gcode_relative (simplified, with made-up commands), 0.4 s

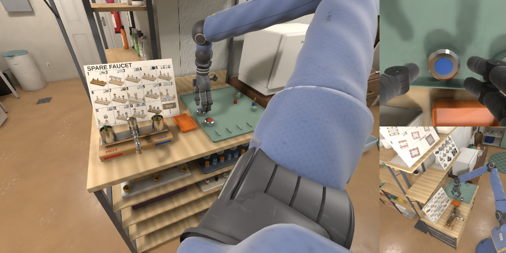R 489 -763 57, 1 1 -100, -83 56 -1, 59, tips 0 -42 176, 15 40 178, -15 39 178. Base. Head -56 37. Camera 101 -81 520, 44 -66 -61, -83 -56 0

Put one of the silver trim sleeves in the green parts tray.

G91 G1 X21.5 Y55.7 Z47.1 A0.0 B0.0 C0.0 S60.9
